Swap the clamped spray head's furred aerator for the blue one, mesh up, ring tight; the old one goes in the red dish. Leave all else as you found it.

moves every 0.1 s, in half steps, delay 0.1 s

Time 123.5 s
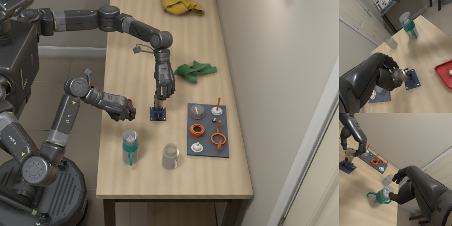C546 R484823550530595500595470500035t515522624i524572626m506572625r490540566l478539560e419827489 L518846606500600500473500596033t515478624i523430626m504431625r488437621l472435610e459809685

L497496501498406499500t500504500i499496500l500489500
L497498501498404499500t500501500l500492500
L497498501500402500500
L498498499500400500500t500493500i499507499m500505499r500504500l500504500
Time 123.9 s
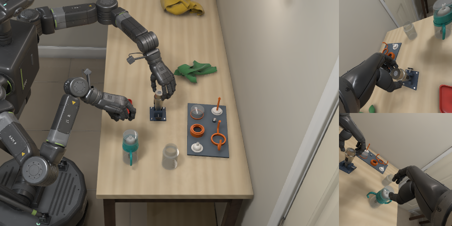C546 R484823550530595500595470500035t515522624i524572626m506572625r490540566l478539560e419827489 L518845606500600500421500562041t515482624i522425626m504425625r488426621l472424610e458803688

L498496499500398500500t500494500m500505500l500504500
L498496499498414499500t500495500i500506500m500505500r500504500l500504500e515482449
L498496499500446500500t500501500i500499500m500505500r500504500l500505500
L499498502500474500500i500499500m500505500r500504500l501505500
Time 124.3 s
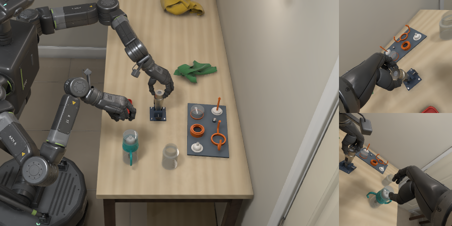C546 R484823550530595500595470500035t515522624i524572626m506572625r490540566l478539560e419827489 L518845606500600500400500505032t515478624i521431626m504431625r488430621l472428610e460800680

Lt501499500i500502500m501500500r500505500l501506500
Lt501487498i500508499m500502499r500504500
Lt502479495i499512497m500504498
L497498501t501482495i499509497
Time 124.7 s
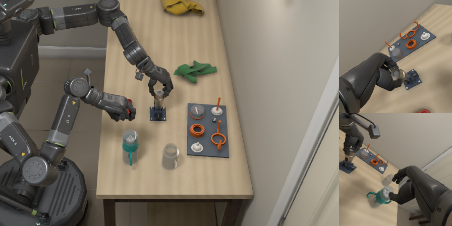C546 R484823550530595500595470500035t515522624i524572626m506572625r490540566l478539560e419827489 L518845606500600500400500499029t515476624i521432626m504432625r488436621l473435610e461800679

Lt501479494i499512497m500506498
L499498502500510500500t502478493i500514496
L499496502500522500500t502476493i500515496m501508498r500501500l500501500
L499496502500534500500t502474492i499516496
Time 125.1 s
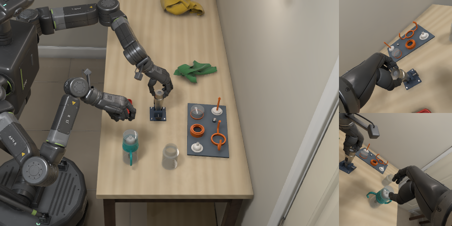C546 R484823550530595500595470500035t515522624i524572626m506572625r490540566l478539560e419827489 L518846606500600500400500503028t516475624i521432625m503433625r488437621l473435610e461800679

L499498502500540500500t501471490i499518495m501508497
L498498499498536499500t500468488i499520494m501509497
L498498499498526499500t498468488
L497498501500498500500
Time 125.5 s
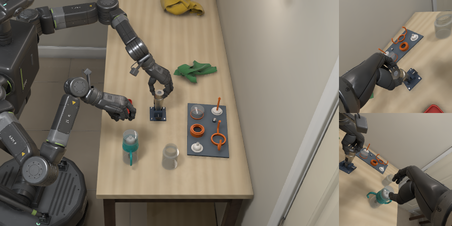C546 R484823550530595500595470500035t515522624i524572626m506572625r490540566l478539560e419827489 L518845606500600500404500527027t519475624i521431626m504434625r488438621l473436610e459802685

Lt497468488
hold
hold
hold
L500498500500512500500
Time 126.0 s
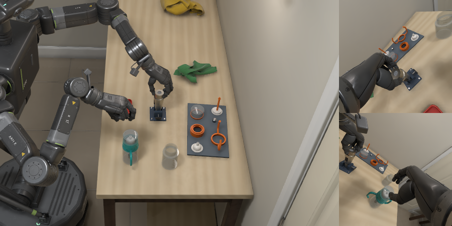C546 R484823550530595500595470500035t515522624i524572626m506572625r490540566l478539560e419827489 L517845606500600500403500523027t518474624i521431626m504434625r488438621l473436610e459801684

L500496500500526500500t497469488
L500496500498538499500
L500498500498542499500
L502498501500534500500
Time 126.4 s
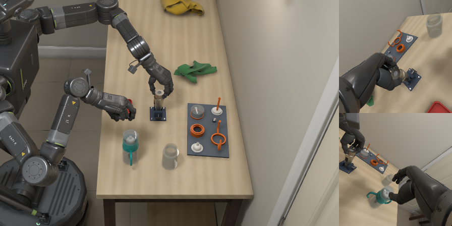C546 R484823550530595500595470500035t515522624i524572626m506572625r490540566l478539560e419827489 L518845606500600500409500542027t517475624i521432626m504434625r488438621l473436610e458803687

L500496500500526500500t496468487
L498498499500500500500
hold
L498498499t493468488
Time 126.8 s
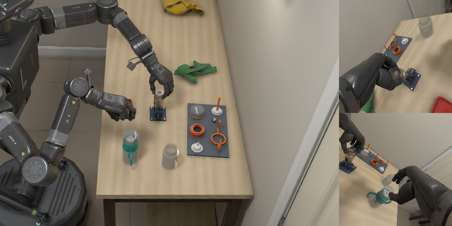C546 R484823550530595500595470500035t515522624i524572626m506572625r490540566l478539560e419827489 L518845606500600500411500546027t519475624i520431626m504434625r488438621l473436610e458803687

hold
hold
L500498500500512500500
L500496500500522500500t492468487
L500496500500520500500
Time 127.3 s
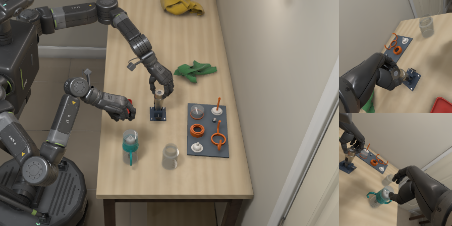C546 R484823550530595500595470500035t515522624i524572626m506572625r490540566l478539560e419827489 L518845607500600500414500551027t515474624i520431626m504435625r488438621l473436610e458804688

hold
L497496496t498469488i500521493m501507497
hold
Lt507472490i500521493
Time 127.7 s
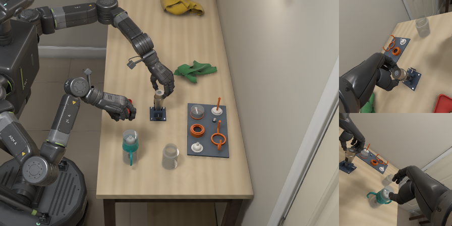C546 R484823550530595500595470500035t515522624i524572626m506572625r490540566l478539560e419827489 L518845607500600500416500554023t506472623i521432626m504436625r488438621l473436610e458804688

L497496501500500500500
Lt509472490
L497498498
hold
Lt508474491i498519494m500504498
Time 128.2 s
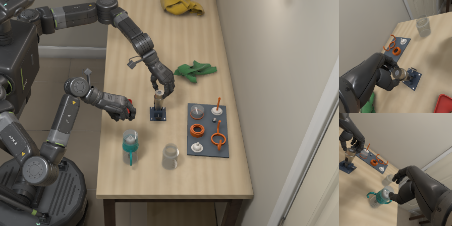C546 R484823550530595500595470500035t515522624i524572626m506572625r490540566l478539560e419827489 L518845607500600500416500554023t509472623i523431626m505437624r488438621l473436610e458804688

Lt503488497i499509498m500502499
Lt499500500i500499500m500499500
Lt500501500m500499500r500499500l500499500
Lt500501500i500499500m500498500r500498500l500498500
Lt501501500i500498500m500498500r500497500l500497500
Lt501503500i500496500m500496500r500495500l500495500
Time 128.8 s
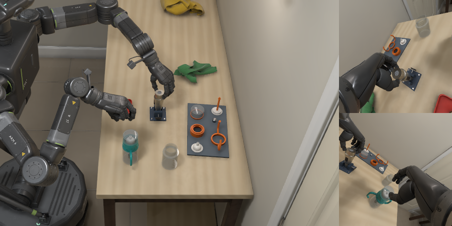C546 R484823550530595500595470500035t515522624i524572626m506572625r490540566l478539560e419827489 L518845607500600500416500554029t507475623i523429626m505434624r488436621l473434610e458804688

Lt504508500i499493499m500490500r500489500l500488500
Lt506508501i499496500m500491501
Lt505504501i499499500m500495501
Lt503500501
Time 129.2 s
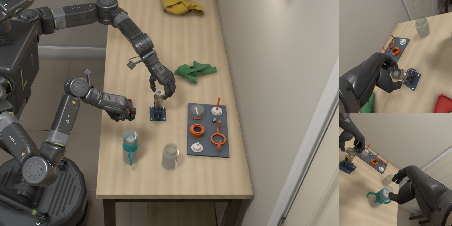C546 R484823550530595500595470500035t515522624i524572626m506572625r490540566l478539560e419827489 L518845607500600500416500555044t513483624i522424626m504425625r488425621l473423610e458804688

L497496501500496500500
L497496498500492500500t501499500
L496496495498474499500
L497498498498450499500
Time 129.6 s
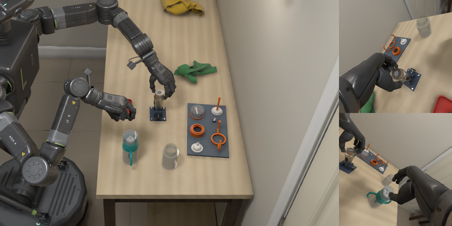C546 R484823550530595500595470500035t515522624i524572626m506572625r490540566l478539560e419827489 L518845606500600500412500548042t514482624i522424626m504425625r488425621l473422610e458804687

L497498498500432500500
L497498501500426500500t501499500i499502500m500501500l500499500
L498496499500442500500t501495500i499506500m500505500r500504500l500503500e511486460
L499498502500464500500t500495500i500506500
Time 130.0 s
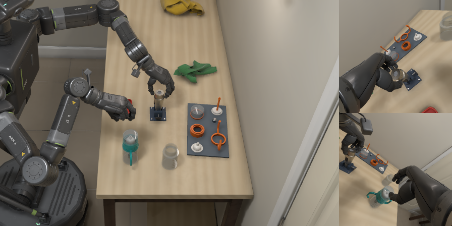C546 R484823550530595500595470500035t515522624i524572626m506572625r490540566l478539560e419827489 L518845606500600500400500506039t515480624i521427626m505426625r488426621l473423610e460802681

L499496502500484500500t500496500i500506500m499505500r500504500
Lt500501500i500506500m499505500r500504500l500503500
Li500502500m500505500r500504500l500503500
Lm500505500r500504500l500503500
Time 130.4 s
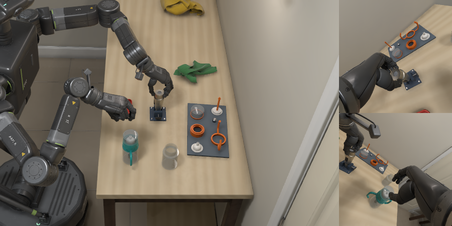C546 R484823550530595500595470500035t515522624i524572626m506572625r490540566l478539560e419827489 L518845606500600500400500498032t515479624i521432626m504433626r488431621l473427610e461801679

Lt500497500i500504499m500501500r500505500l500505500
Lt501484497i500511497m500504498r500507500l500510500
Lt502475493i499515495m501506497
L496498503500504500500t502476493i499515495m501507497
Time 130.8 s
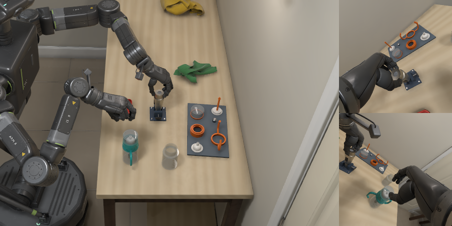C546 R484823550530595500595470500035t515522624i524572626m506572625r490540566l478539560e419827489 L518845606500600500400500499028t515476624i521433626m504434625r488439621l472436610e461801679

L497498501500514500500i499516495m500508497r500502500
L499498502500526500500
L499498502500536500500t501475492i499518495m501509497
L499498502500540500500t500471490i499520494m501509497
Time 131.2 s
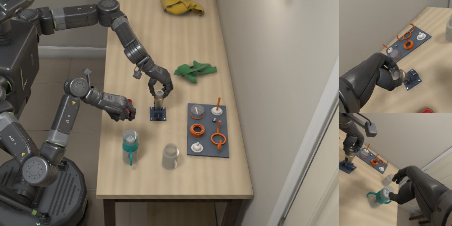C546 R484823550530595500595470500035t515522624i524572626m506572625r490540566l478539560e419827489 L518845606500600500401500513028t519476624i521432626m503435625r488440621l473438610e460802682

L499498502500500500500t498468489i500522493m501509497
hold
L498498499t496468488i499523492
hold
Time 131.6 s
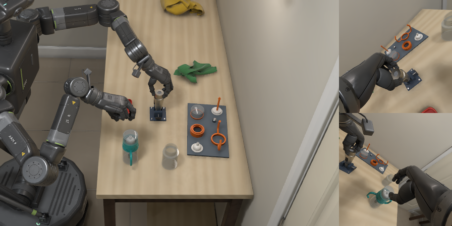C546 R484823550530595500595470500035t515522624i524572626m506572625r490540566l478539560e419827489 L518845606500600500401500513027t518476624i522433626m503435625r488440621l473438610e460802682

hold
L498498503500502500500
L498498503500512500500
L497498505500524500500
L497498505500536500500
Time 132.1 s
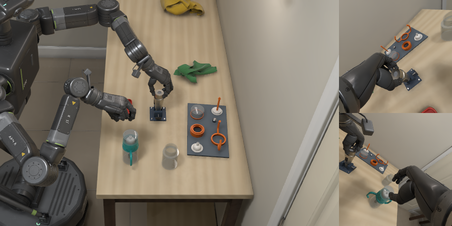C546 R484823550530595500595470500035t515522624i524572626m506572625r490540566l478539560e419827489 L518845606500600500402500518027t518476624i521433626m503434625r488440621l473438610e460803683

L498498503500544500500
L498498503498546499500t496469488
L499498502498546499500e494504519
L499498502500536500500
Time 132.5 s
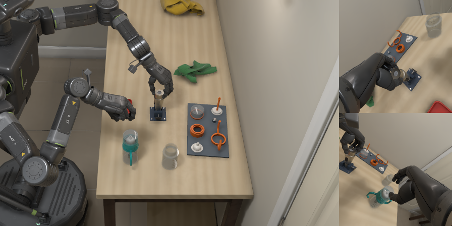C546 R484823550530595500595470500035t515522624i524572626m506572625r490540566l478539560e419827489 L518845606500600500410500544026t520475624i520432626m503435625r488440621l473438610e458804688

L497498501500486500500t492470489
Lt490470488
hold
hold
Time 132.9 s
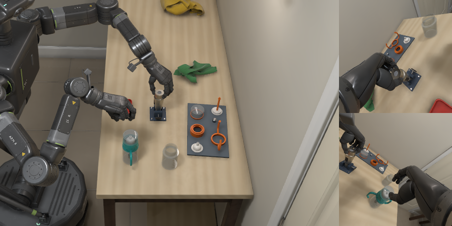C546 R484823550530595500595470500035t515522624i524572626m506572625r490540566l478539560e419827489 L518845606500600500409500541027t518475624i520432626m503435625r488440621l473438610e459803687

hold
L499498502500514500500t492470488
L499498502500524500500
L498498503500520500500
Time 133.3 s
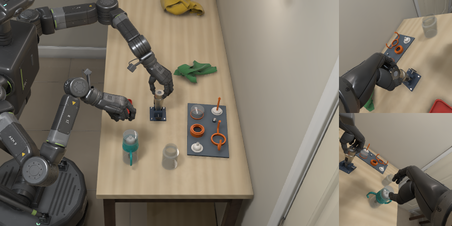C546 R484823550530595500595470500035t515522624i524572626m506572625r490540566l478539560e419827489 L518845606500600500412500547027t518475624i520432626m503435625r488440621l473438610e458804688

hold
L499498502500504500500t490469488
Lt498471489i500524492
hold
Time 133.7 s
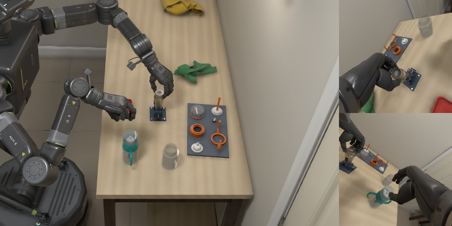C546 R484823550530595500595470500035t515522624i524572626m506572625r490540566l478539560e419827489 L518845607501600500413500550024t507473623i521432626m503436625r488440621l473438610e458804688

L497498498499508502500t504473491
L494496499499516502500t508474492
L494496499500518500500
Lt508473491i499524491
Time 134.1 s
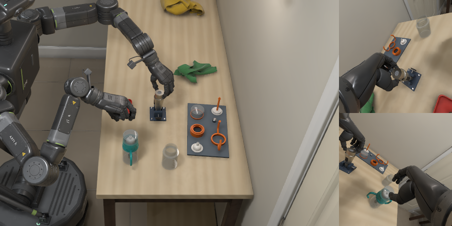C546 R484823550530595500595470500035t515522624i524572626m506572625r490540566l478539560e419827489 L518845607500600500417500556023t507472623i521432626m504437625r488440621l473438610e458805689

hold
Lt508473491m501506498
hold
L497498501500500500500
Lt509472490i498525491
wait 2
